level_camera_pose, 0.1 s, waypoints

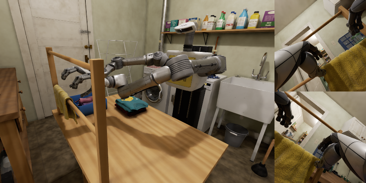R -399 226 748, -61 53 -59, -38 -85 -37, 45, tips 13 20 134, 25 82 136, 7 81 135, -11 82 131. L -280 228 610, -66 53 -52, 42 85 32, 45, tips 14 -20 134, 25 -82 135, 7 -82 136, -12 -82 131. Base. Camera 1252, 1 34 94, 100 -4 0
R400557437439553441462415463045t500500500i500500500m500500500r500500500 L430557403434553448542585532045t500500500i500500500m500500500r500500500 B500500500

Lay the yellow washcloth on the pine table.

R397560433440553441462415463045t500501500m500499501r500499500 L426560399434553448542585532045i500501500
